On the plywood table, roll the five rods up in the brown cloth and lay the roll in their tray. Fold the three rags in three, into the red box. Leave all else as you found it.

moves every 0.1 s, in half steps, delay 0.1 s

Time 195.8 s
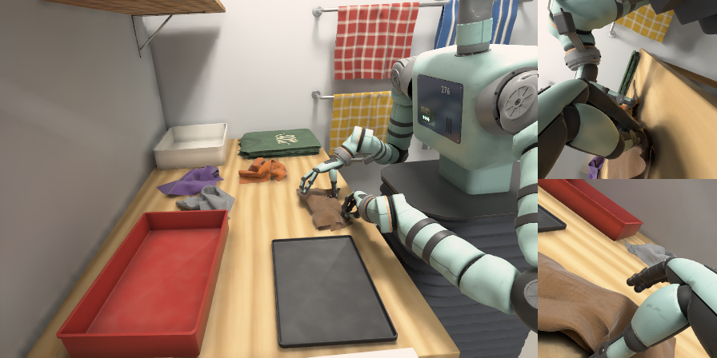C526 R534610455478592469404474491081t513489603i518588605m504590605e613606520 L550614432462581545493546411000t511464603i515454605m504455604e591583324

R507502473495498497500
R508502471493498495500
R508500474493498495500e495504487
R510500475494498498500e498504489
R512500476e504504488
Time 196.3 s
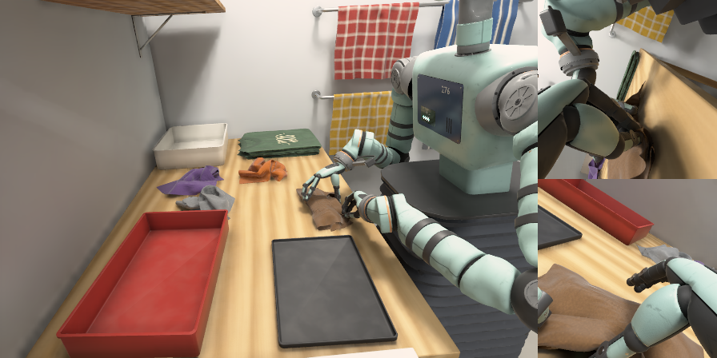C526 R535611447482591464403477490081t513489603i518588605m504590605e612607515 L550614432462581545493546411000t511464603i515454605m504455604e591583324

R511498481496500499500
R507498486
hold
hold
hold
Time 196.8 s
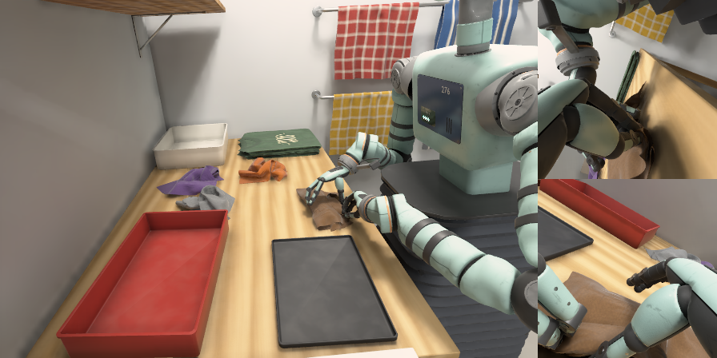C526 R537611442483590461403477490081t513489603i518588605m504590605e613608512 L550614432462581545493546411000t511464603i515454605m504455604e591583324

hold
hold
R502496501
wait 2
R500486507
R498474513501500503500
R496464519502500504500
R489462526503500502500
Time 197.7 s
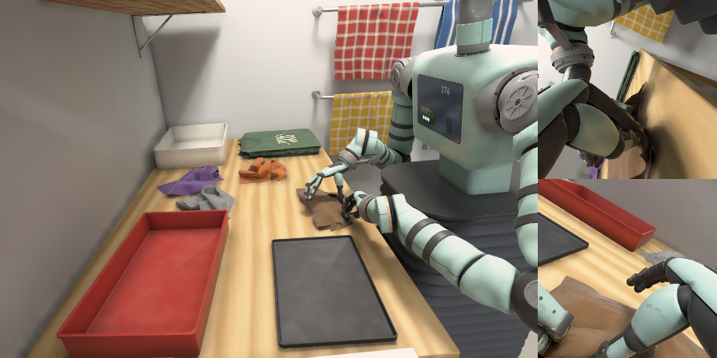C526 R537607444482590461403476490081t513489603i518588605m504590605e613608512 L550614432462581545492546411000t511464603i515454605m504455604e591583324

R479474534
R470488540
R466494542
R467498540e477490537
R472508537e484488537
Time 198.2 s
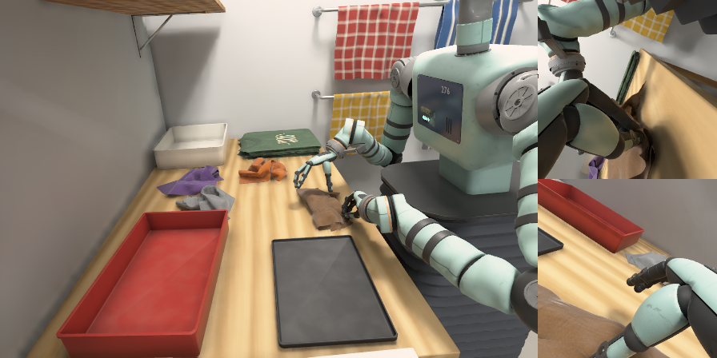C526 R529603454481591462403476490081t513489603i518588605m504590605e607607517 L550614432462581545493546411000t511464603i515454605m504455604e591583324

R478516531e496488534
R490520518e505492521
R500520507
R504512501
R503502499
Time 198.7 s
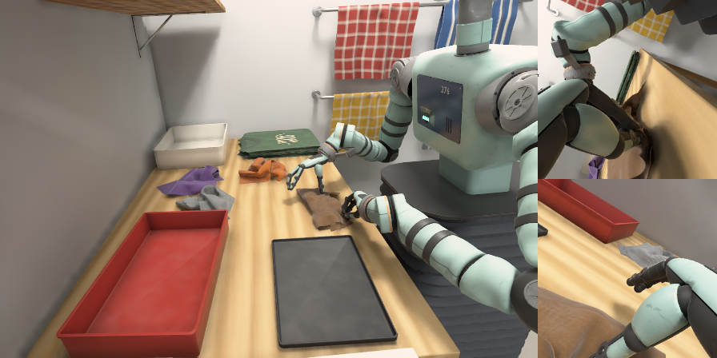C526 R525608460481591462404476490081t513489603i518588605m504590605e606604524 L550614432462581545492546411000t511464603i515454605m504455604e591583324

hold
hold
R503496495
R506496487502500501500
R510496482
R510496478
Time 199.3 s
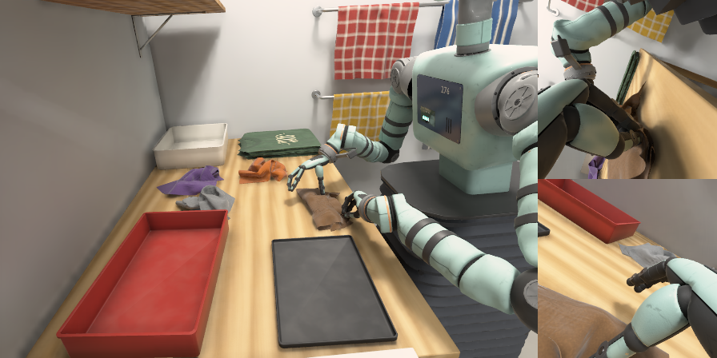C526 R526608458481591463404476490081t513489603i518588605m504590605e607605523 L550614432462581545492546411000t511464603i515454605m504455604e591583324

R510496478
R510496478
R509496477500502500500
R510498475
R510498475
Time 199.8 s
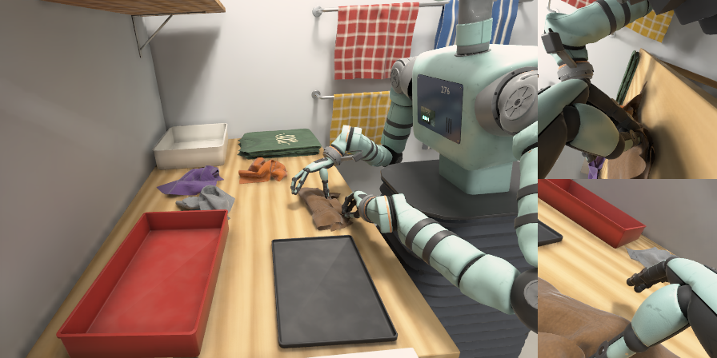C526 R528608452481591463404475490081t513489603i518588605m504590605e607607516 L550614432462581545493546411000t511464603i515454605m504455604e591583324

R509498477
R510500478
R510502478
R510502478498498499500
R514502480498498496500
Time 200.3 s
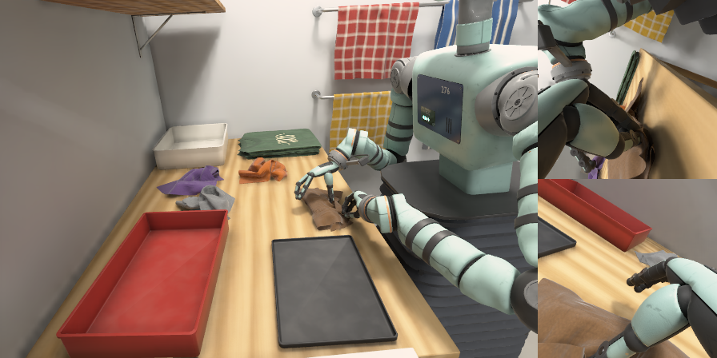C526 R530609445480591463403476491081t513489603i518588605m504590605e609608510 L550614432462581545493546411000t511464603i515454605m504455604e591583324

R516504487
R517508493499500497500e509500501
R517508497499500497500e507500505
R512504501499500497500e508500503
R506500502e503500502
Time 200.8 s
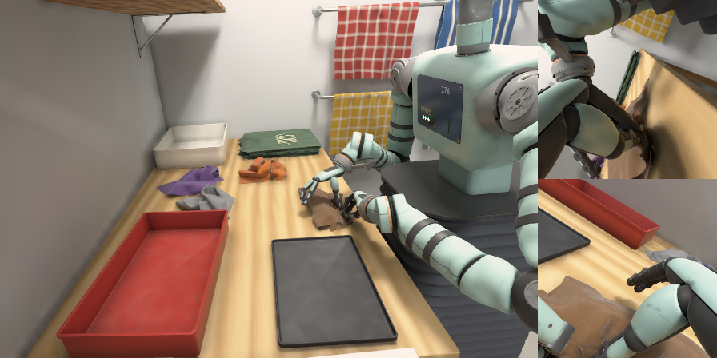C526 R534611442483591462403478490081t513489603i518588605m504590605e611609509 L550614432462581545492546412000t511464603i515454605m504455604e591583324

hold
hold
hold
R500498500502500497500e488500499
R498500499505500493500e478500497
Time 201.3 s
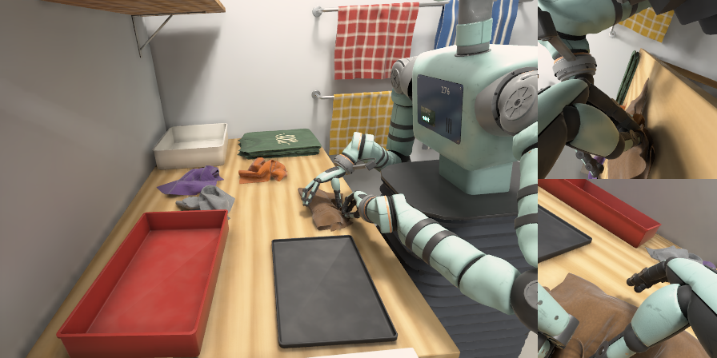C526 R535611442485591463403479490081t513489603i518588605m504590605e611608509 L550614432461581545492546411000t511464603i515454605m504455604e591583324

R494502498507500490500e471502492
R491504499510502490500e469502486
R491504499510502490500e470502484
R494504498509500487500e470500484
R496506499509500487500e470500484
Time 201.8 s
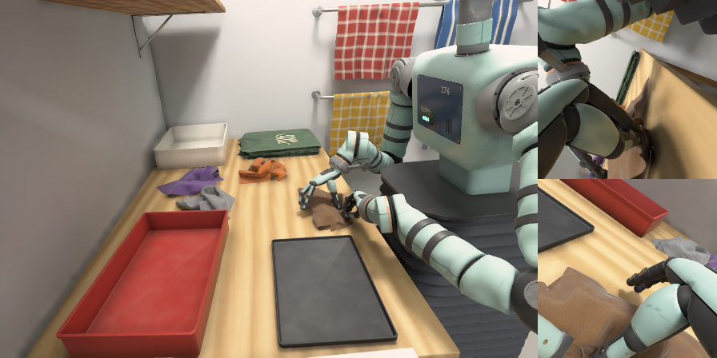C526 R533613441493595470401490490081t513489603i518588605m504590605e604609506 L550614432462581545493546411000t511464603i515454605m504455604e591583324

R496506499508500488500e473498486
R496504499507500490500e476498493
R499500502505500493500
R502500501502500497500e488498499
hold
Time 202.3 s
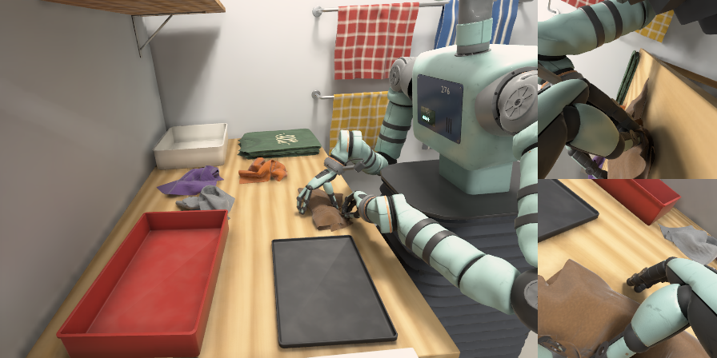C526 R532615441502597476401500489081t513489603i518588605m504590605e598608503 L550614432462581545493546411000t511464603i515454605m504455604e591583324

hold
hold
Rt500501500i500499500m500499500
Ri501501500m500487501
Ri501491502m499486501
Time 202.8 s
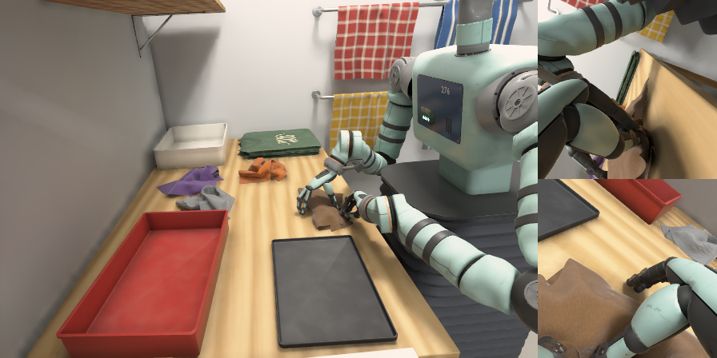C526 R532615441503597476401500489081t513489603i517586605m504589605e597608504 L550614432462581545492546411000t511464603i515454605m504455604e591583324

Ri501486503m499487501
Ri500486503m499489501
Ri500492501m500490500
Ri500495500m500489500
Ri500496500m501489499
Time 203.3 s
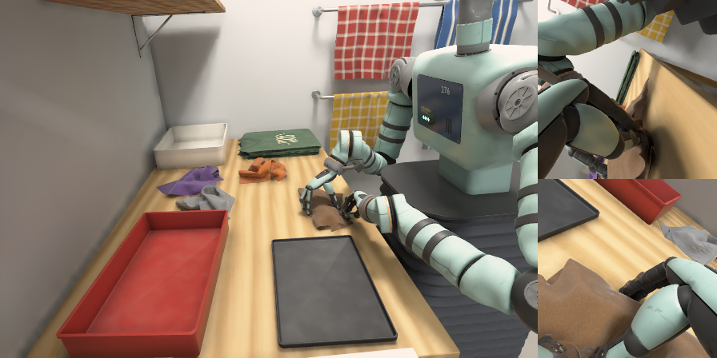C526 R532615441503597476401500489067t513489603i518570608m503568606e597608504 L550614432462581545492546411000t511464603i515454605m504455604e591583324

Ri500495500m500490500
Ri500495499m500490499
Rm500491499
Ri500496499m500496499
Ri500494499
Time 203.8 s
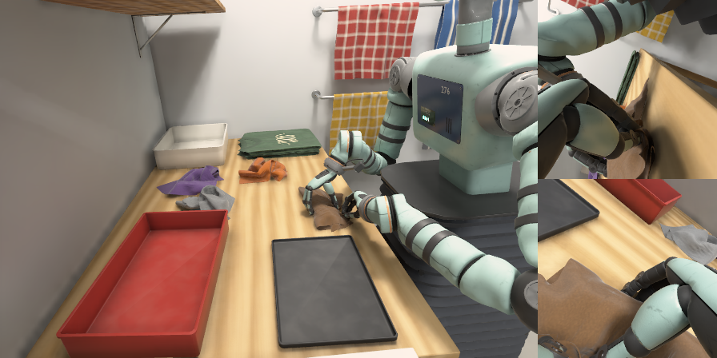C526 R532615441503597476401500489057t513489603i518562608m503554605e597608504 L550614432462581545492546411000t511464603i515454605m504455604e591583324

Ri500494499
Ri500495499
Ri500496498
Rm500501500
hold
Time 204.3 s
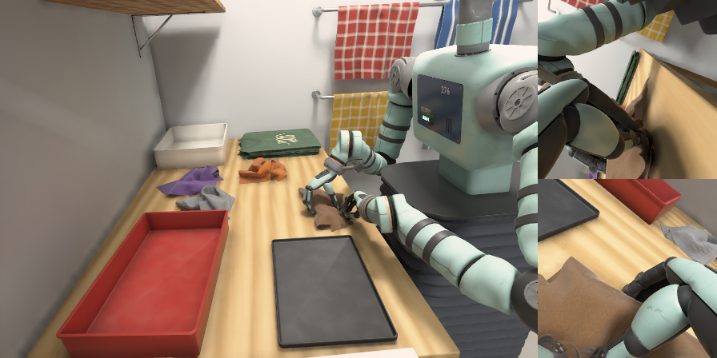C526 R532615441503597476401500489053t513489603i518555606m503554605e597608504 L550614432462581545492546411000t511464603i515454605m504455604e591583324

hold
hold
hold
hold
hold
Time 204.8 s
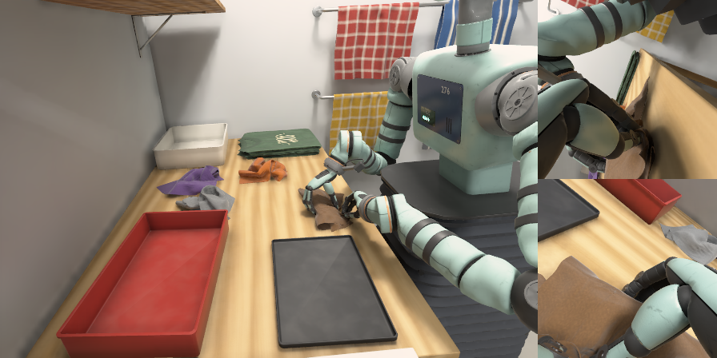C526 R532615441503597476401500489053t513489603i518554605m503555605e597608504 L550614432462581545492546411000t511464603i515454605m504455604e591583324

hold
hold
hold
hold
hold
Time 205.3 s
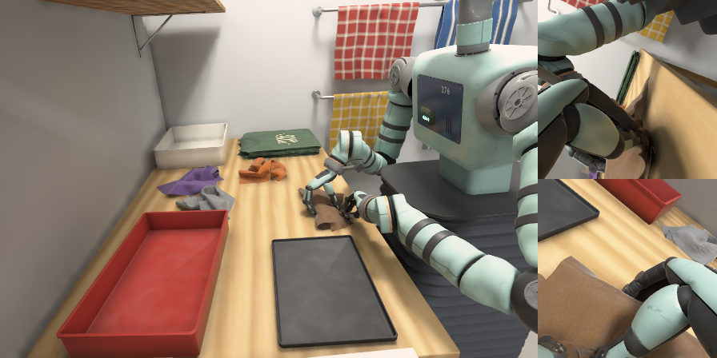C526 R532615441503597476401500489053t513489603i518554605m503555605e597608504 L550614432462581545492546411000t511464603i515454605m504455604e591583324

hold
L506498502
L509498504
L511498505502502501500
L512498504
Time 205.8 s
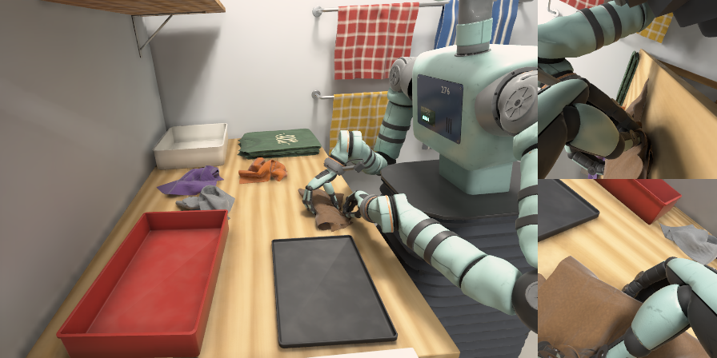C526 R532615441503597476401500489053t513489603i518554605m503555605e597608504 L551614432461580545492546412000t511464603i515454605m504455604e591584325

L510498502
L509498504
L511498505
L511498505
L511498505
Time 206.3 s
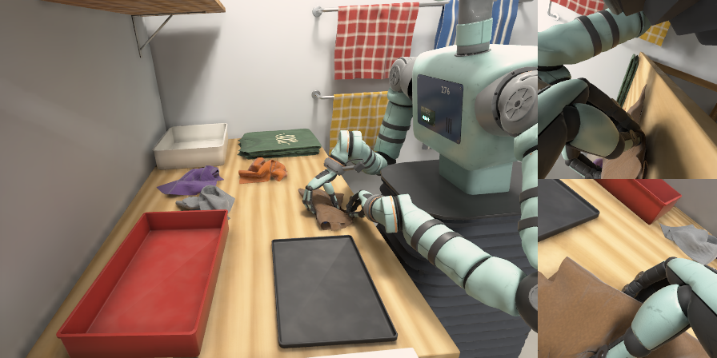C526 R532615441503597476401500489053t513489603i518554605m503555605e597608504 L554614433461580546492547412000t510464603i515454605m504455604e593585325

L509498504
L506498502
hold
hold
hold
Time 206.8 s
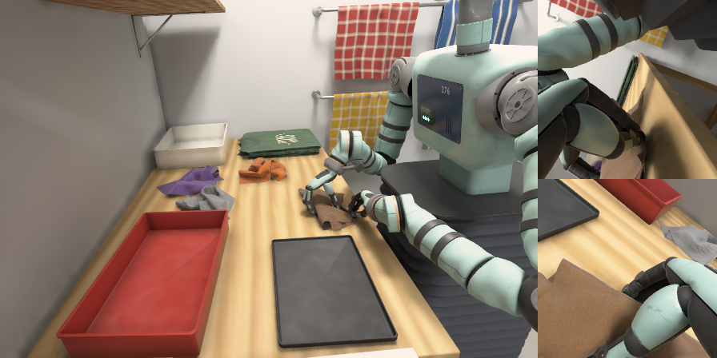C526 R532615441503597476401500489053t513489603i518554605m503555605e597608504 L555614433462580546492547412000t510464603i515454605m504455604e595586325

hold
hold
hold
hold
hold
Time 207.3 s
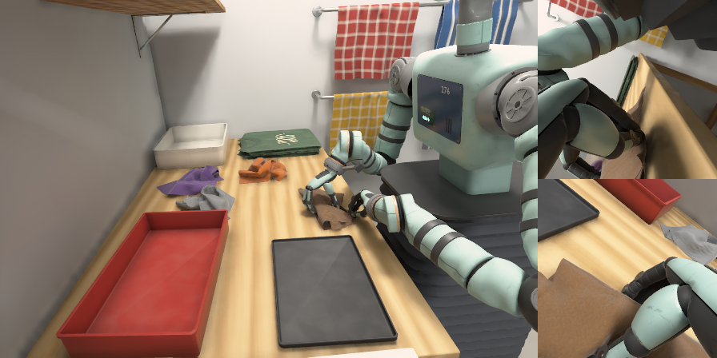C526 R532615441503597476401500489053t513489603i518554605m503555605e597608504 L555614433462580546492547412000t510464603i515454605m504455604e595586325

hold
R502498501499500504500
R502498501499500509500
R502498501500500507500
hold
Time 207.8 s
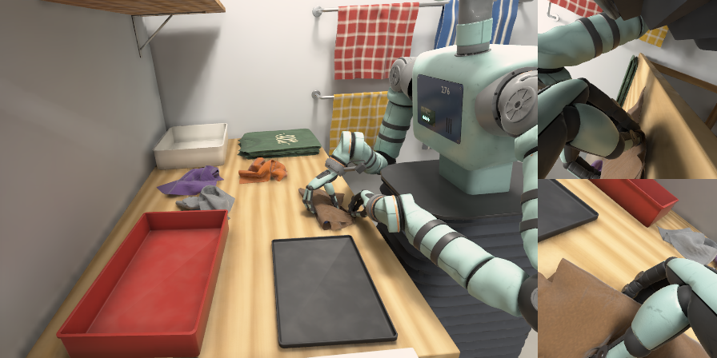C526 R532615441499597476401496489054t513489603i518554605m503555605e597608506 L555614433462580546492547412000t510464603i515454605m504455604e595586325

hold
hold
Rt502510502
Rt503519503
Rt503522503
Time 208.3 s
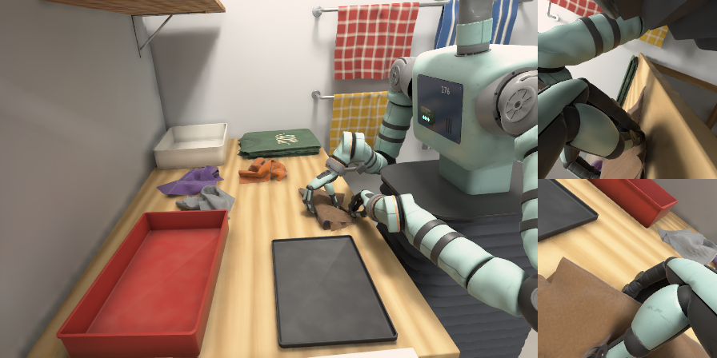C526 R532615441498597476401496489051t514492603i518554605m503555605e598608506 L555614433462580546492547412000t510464603i515454605m504455604e595586325

Rt502520501
R502498501t501519500i499499500
Rt501516499i499498500
hold
hold
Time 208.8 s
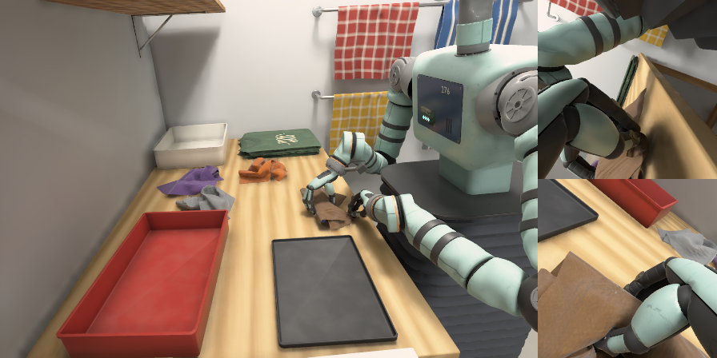C526 R532615441498597476401496489036t517508605i518556606m503556605e598608506 L555614433461580546492547412000t510464603i515454605m504455604e595586325

hold
hold
hold
Ri500499500
hold
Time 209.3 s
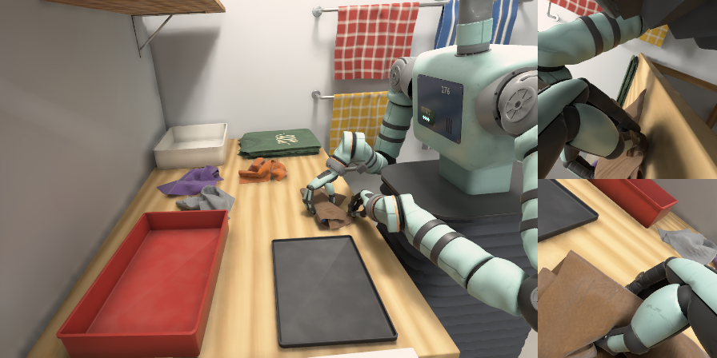C526 R532615441499597476401496489034t518509605i517555606m503556605e598608506 L555614434461580546492547412000t510464603i515455605m504455604e595586325

hold
hold
hold
hold
hold
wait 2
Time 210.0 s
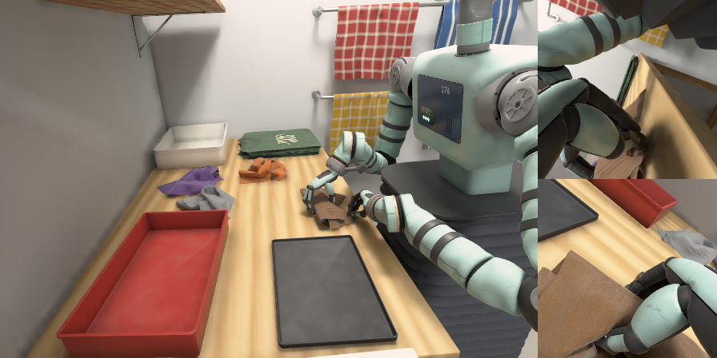C526 R532615441499597476401496489034t518510605i518556606m503556605e598608506 L555614434461580546491547412000t510464603i515455605m504455604e595586325

hold
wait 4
Lt505481491i502514494m500506497
Lt504494497i502504498m500499499
Lt502510501i500492501m500490501
Lt502516502i499486501m500488501
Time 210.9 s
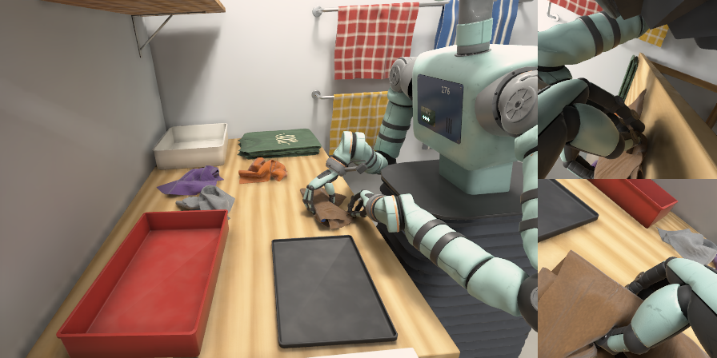C526 R532615441499597476401496489033t518510605i518556606m503556605e598608506 L555614434461580546491547412000t511464603i519454605m504452604e595586325

Lt502517502i499486501m500489501
Lt500510501i499493500m500495500
Rt499506500 Li499498500
hold
Lt500504501
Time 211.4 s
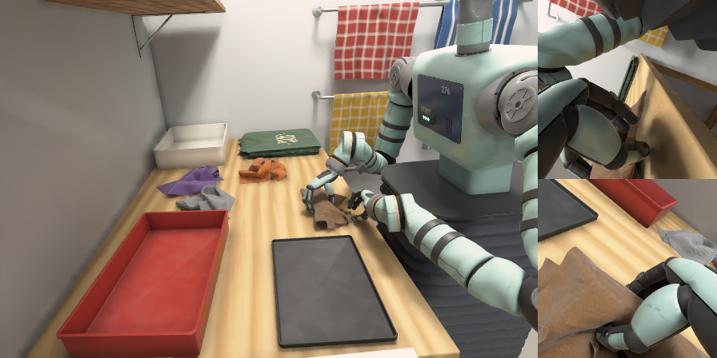C526 R532615441498597476401496489031t518513605i518556606m503556605e598608506 L555614434462580546491547412022t512477604i517442605m504442605e595586325

Lt501505501
hold
Lt501506501
hold
Lt501507501
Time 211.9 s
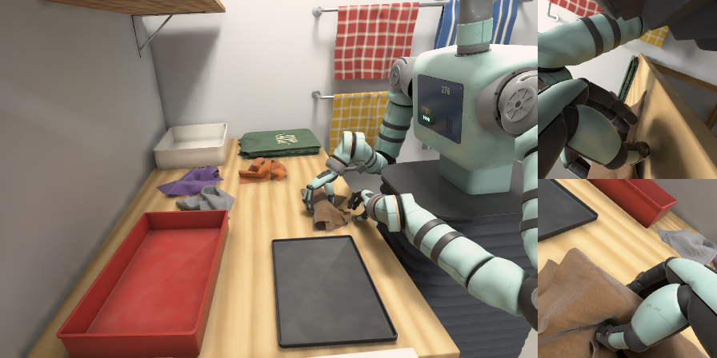C526 R532615441498597476401496489031t518513605i518557606m503556605e598608506 L555614434462580546491547412022t512477604i517442605m504442605e595586325

L503492495
L507480490t501507501
L507468483502500494500
L501462474500500486500t500498500
L496458468501500481500t500496499
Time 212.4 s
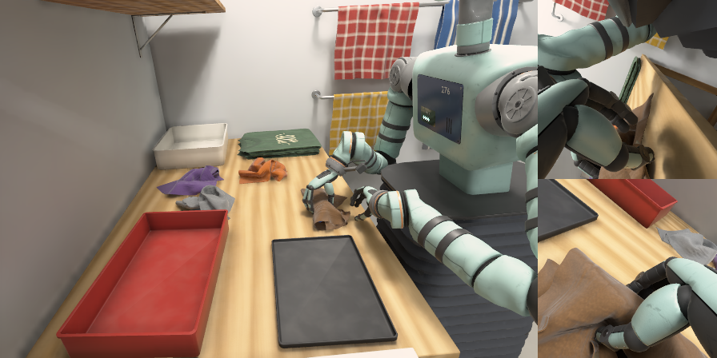C526 R532615441498597476401496489031t518513605i518557606m503556605e598608506 L556609430464581546493547412029t513483605i518442605m504442605e595583323

L493458464504500481500e476436461
L485466463503500482500e472426463
L476478461501502484500t499499500e458410469
L464490461502502487500e458410476
L452498460501498488500
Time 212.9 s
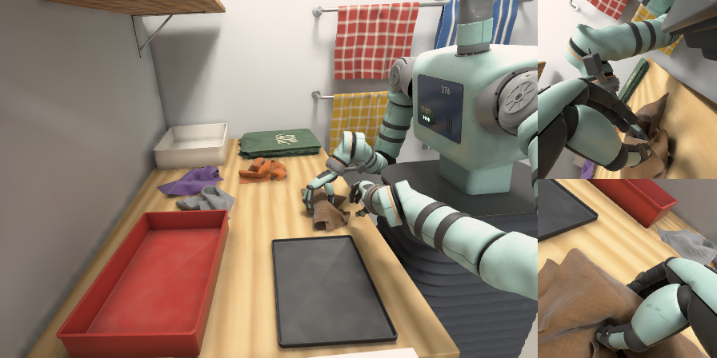C526 R532615441498597476401496489031t517513605i518557606m503556605e598608506 L552602419479585548501549413024t513479604i518442605m504442605e586563313

L450500460500498490500
L454500461501500491500
L457500460502500490500
L454502461502500490500
L453502463502500490500
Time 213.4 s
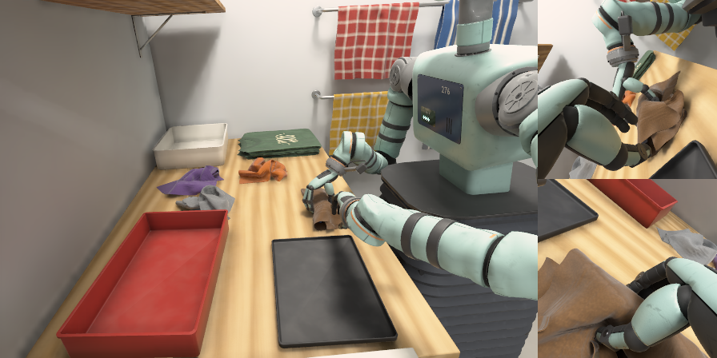C526 R532615441498597476401496489031t517513605i518557606m503557605e598608506 L538602408487586549506550414024t512479604i518442605m504442605e586558311

L453502463502500490500
L460502467500500493500
L471500475499500494500
L485498487
hold
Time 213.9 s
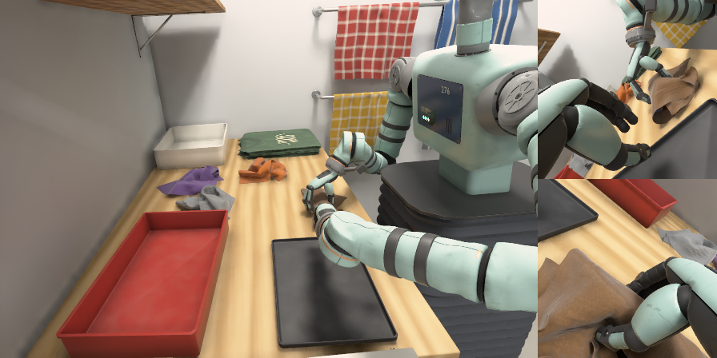C526 R532615441499597476401496489031t517513605i518557606m503557605e598608506 L527603398494586550510550414024t512479604i518442605m504442605e585561312

hold
L502498501
Le496494499
Rt499506500
hold
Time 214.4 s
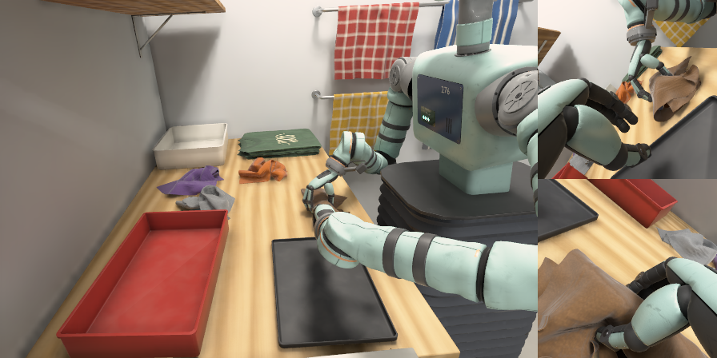C526 R532615441498597476401496489031t517513605i518557606m503557606e598608506 L527603398494586550510550414024t512479604i518442605m504442605e584560312

hold
hold
Rt500505499
hold
hold
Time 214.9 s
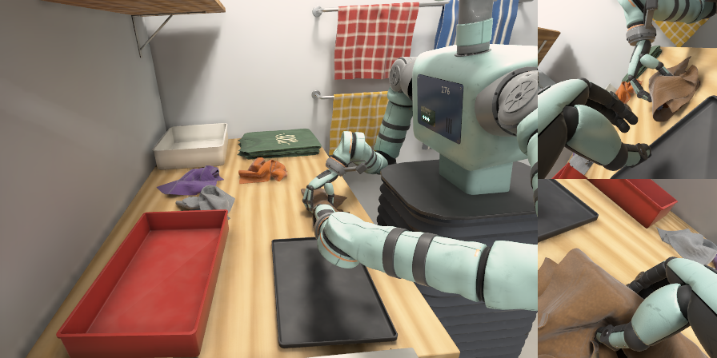C526 R532615441499597476401496489031t517513605i518557606m503557606e598608506 L527603398494586550510550414024t512479604i518442605m504442605e584560312

hold
hold
hold
Rt499506500
hold
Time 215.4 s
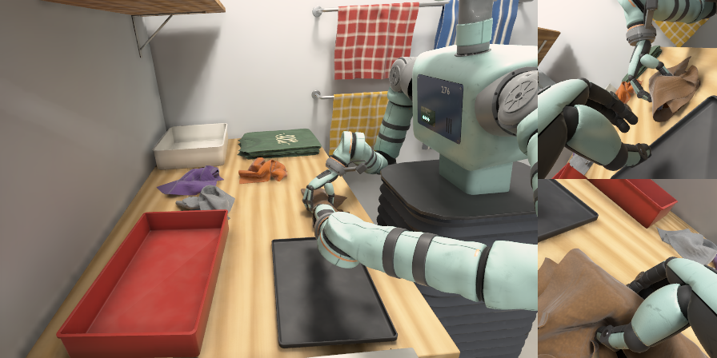C526 R532615441498597476401496489031t518513605i518557606m503557606e598608506 L527603398494586550510550414024t512479604i518442605m504442605e584560312

Rt499505500
hold
hold
hold
Rt495503499i500495499m500497499
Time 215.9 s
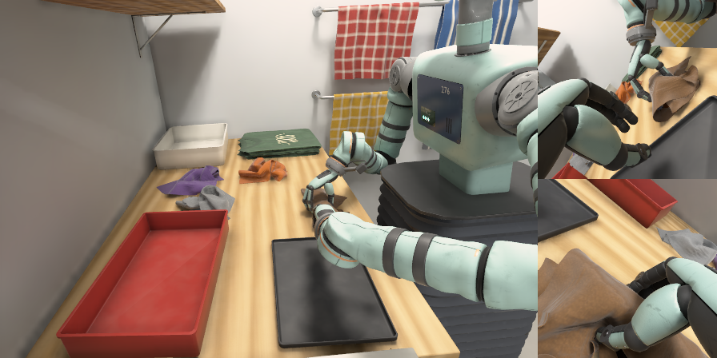C526 R532615441499597476401496489031t517513605i518557606m503557606e598608506 L527603398494586550510550414024t512479604i518442605m504442605e584560312

Rt496505499i500496499m500499499
Rt497511498i500493498m501497499
Rt499517497i500490497m501495498
Rt500518497i500489497
hold
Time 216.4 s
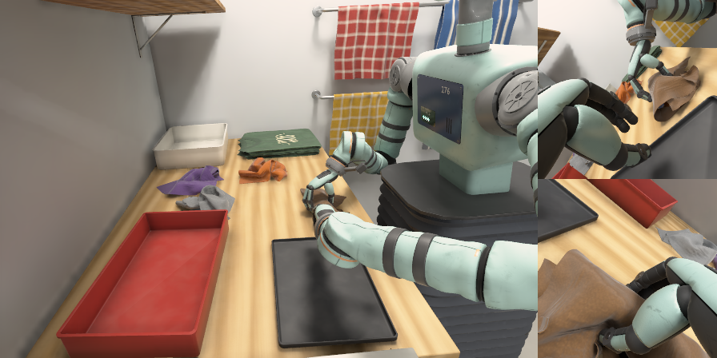C526 R532615441498597476401496489030t514513605i518556606m504556605e598608506 L527603398494586550510550414024t512479604i518442605m504442605e584560312

hold
Ri499490497
hold
Rt499515498i499491498m500495499
Rt499512498i499493498m500496499
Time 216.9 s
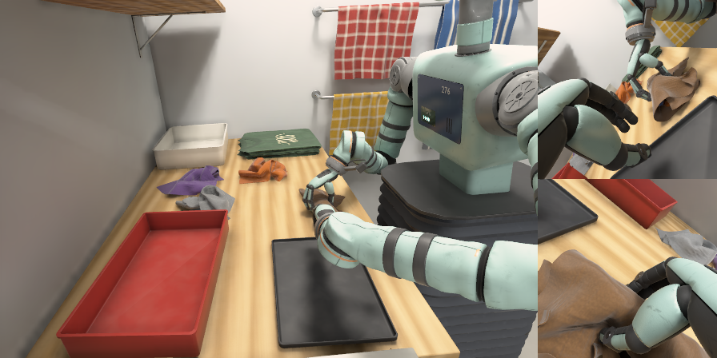C526 R532614441499597475401496489029t514514605i518554605m504556605e597608506 L527603398494586550510550414024t512479604i518442605m504442605e584560312

Rt499509499i499495499m500497499
hold
hold
Rt499510499
Rt499511498i500493498
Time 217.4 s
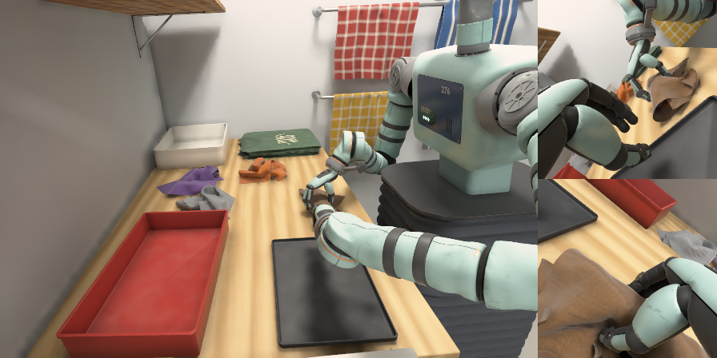C526 R532615441498597476401496489030t514514605i517555606m504557605e597608506 L527603398494586550510550414024t512479604i518442605m504442605e584560312

Rt499512498m500496499
Rt499514498i500492498
Rt499513498
Rt499510499i500495499m500497499
hold
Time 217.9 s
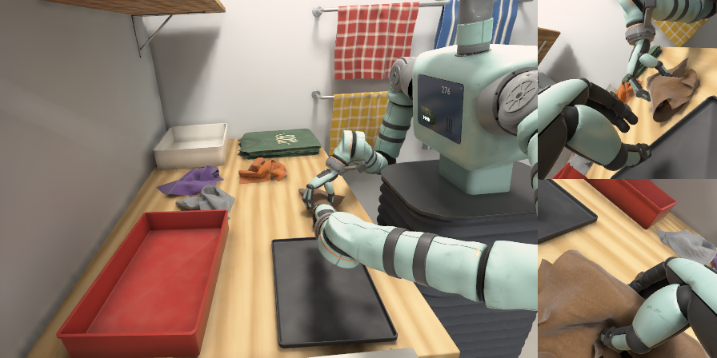C526 R532614441498597475401496489028t513515604i518554605m504556605e597608506 L527603398494586550510550414024t512479604i518442605m504442605e584560312

hold
hold
Rt500511498
R503502502500500500500t500512498i499493498m500496499
Rt500513498i499492498
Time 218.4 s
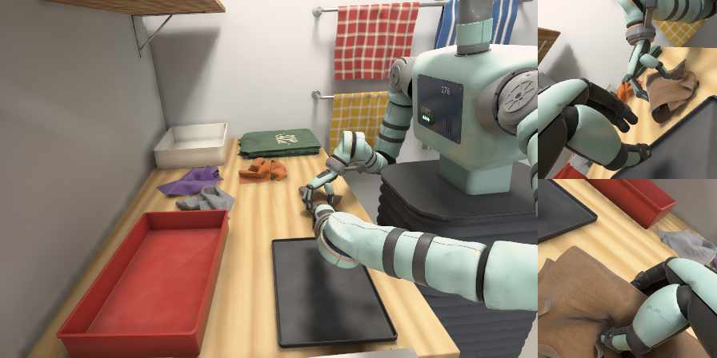C526 R532615441498597476401495489029t513514605i518555605m504557605e597608506 L527603398494586550510550414024t512479604i518442605m504442605e584560312

Rt501513498i499491498m500495499
Rt501514498
R502500501t501512498i500492498m500495499
Ri500491498
Rt501512497
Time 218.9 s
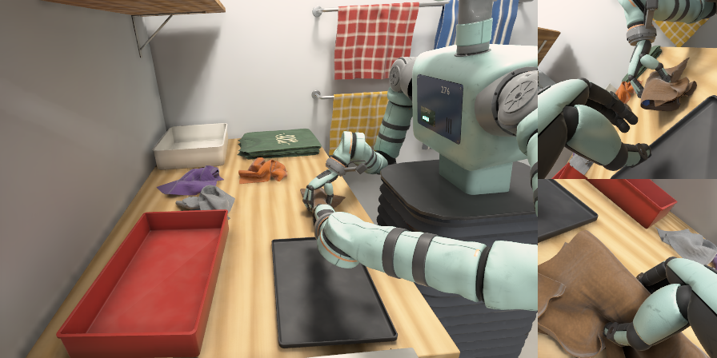C526 R532615441498597476401495489019t513521604i518552605m504554605e598608506 L527603398494586550510550414024t512479604i518442605m504442605e584560312

Ri499491497m500494499
Rt501513497i499491497
hold
hold
Ri500491498
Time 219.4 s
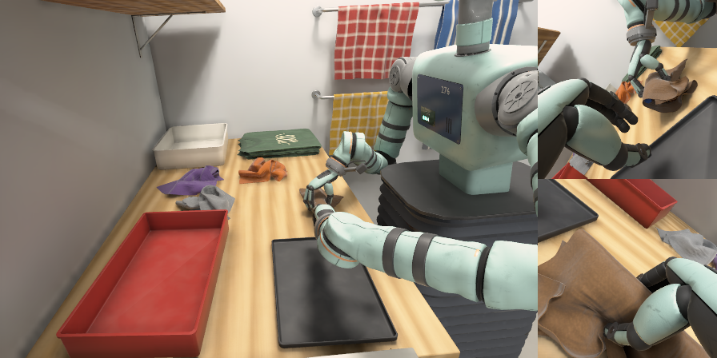C526 R532615441498597476401495489018t513521604i517550605m504552605e598608506 L527603398494586550510550414024t512479604i518442605m504442605e584560312

Ri500491497m500495498
Rt501514496
hold
Rm500495499
Rt501514497
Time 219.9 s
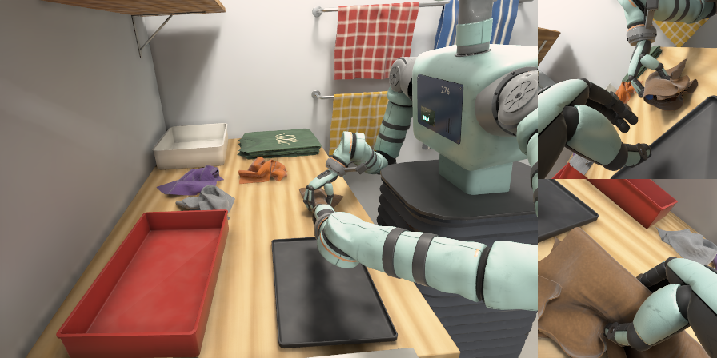C526 R532615441498597476401496489017t513521604i518549605m504551604e598608506 L527603398494586550510550414024t512479604i518442605m504442605e584560312

hold
hold
Rt501513497i500492498
Rt501515497
Ri499491497
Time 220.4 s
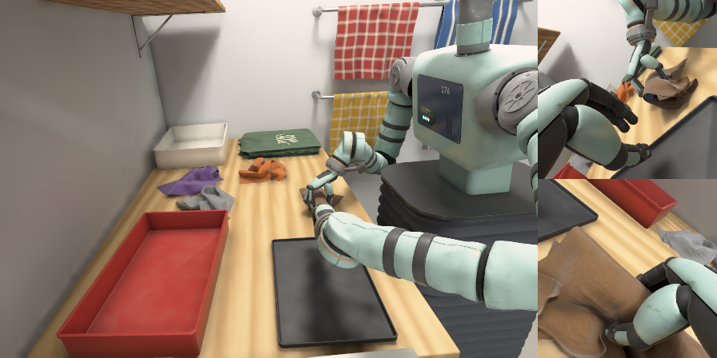C526 R532615441498597476401495489017t512521604i518549605m504551605e598608506 L527603398494586550510550414024t512479604i518442605m504442605e584560312

Rm500495498
Rt502515496
hold
Rm500495499
hold
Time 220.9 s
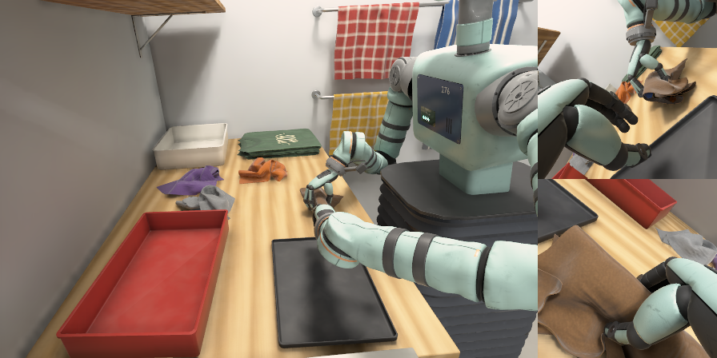C526 R532615441498597476401495489016t513521604i517549605m504551604e598608506 L527603398494586550510550414024t512479604i518442605m504442605e584560312

R502498501
hold
hold
hold
R502498501
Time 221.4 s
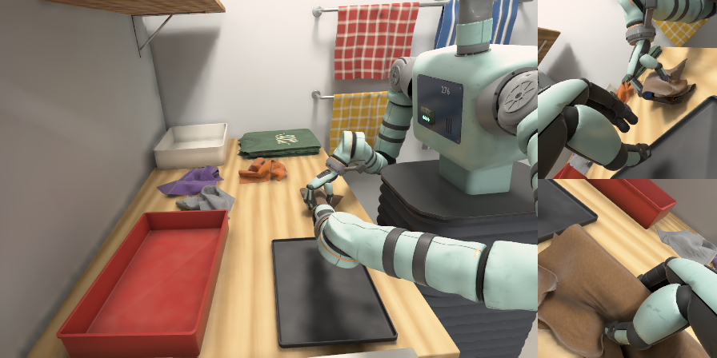C526 R532615441498597476401496489016t513521604i517549605m503550605e598608506 L527603398494586550510550414024t512479604i518442605m504442605e584560312

Ri500491497
hold
hold
hold
Rt500510498i500496499m500499499
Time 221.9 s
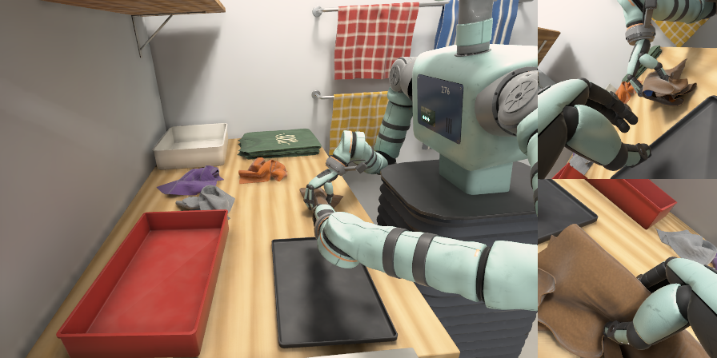C526 R532614441498597476401495489015t513522604i518549605m503550605e597608505 L527603398494586550510550414024t512479604i518442605m504442605e584560312

Rt500500499i500507500m500508500
Rt499493500i500515500m500509500
Rt500491500i500516500m500514500
Rt500491501i500513500
Ri500506500m500506500
